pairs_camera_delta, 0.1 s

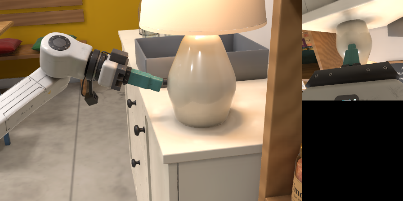R 11 -37 827, 95 28 9, 2 -37 93, 0. Camera 356, -4 -93 -37

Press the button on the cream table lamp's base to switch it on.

position x=+0 y=+1 z=-1 rotation rx=+0.0 ry=+0.1 rz=+0.1
